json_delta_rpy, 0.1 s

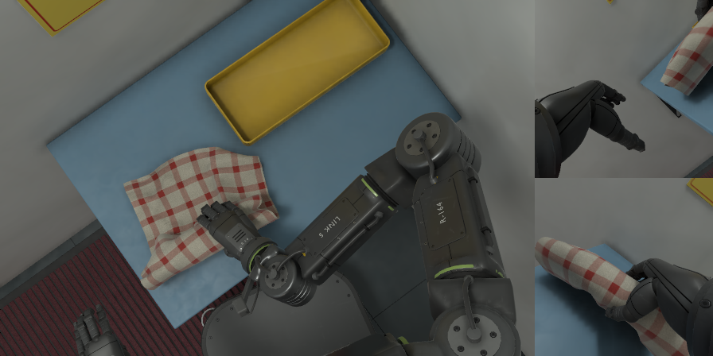R 348 26 76, 21 23 -95, 92 28 28, 49, tips 16 8 104, 17 71 105, 3 68 105, -10 65 102, -24 65 92. L 268 253 91, 45 8 -89, -89 -8 -46, 74, tips 13 5 105, 18 -81 107, 3 -83 105, -11 -83 102, -23 -82 89. Base. Camera 257 -40 1296, 12 -4 -99, -40 -92 -1

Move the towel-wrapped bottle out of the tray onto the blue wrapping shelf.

{"right": {"position": {"x": -0.5, "y": 0.1, "z": -0.7}, "grip": 0.42}}
